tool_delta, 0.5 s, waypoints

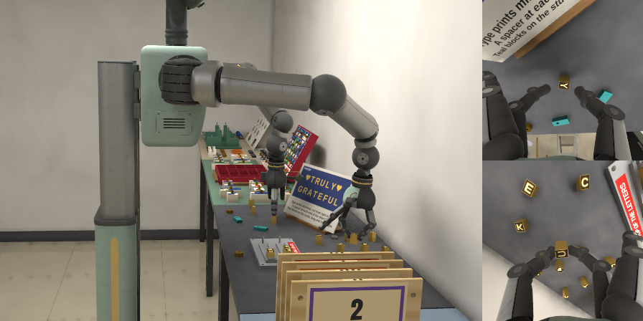R 344 524 1625, -7 100 4, -89 -8 45, 15, tips 0 -18 145, 23 93 136, 0 14 146, -23 94 136. L 133 555 1996, 0 100 5, -11 5 -99, 38, tips 0 29 145, 23 -101 131, 0 -27 146, -23 -102 129. Base. Camera 611, 0 19 98, 100 -2 0

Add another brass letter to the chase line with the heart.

R543627500493505456485t500512496i500486508m500483492r500491506 L500500500500500500501t500500500i500498498m500500500r500500499 B500500500
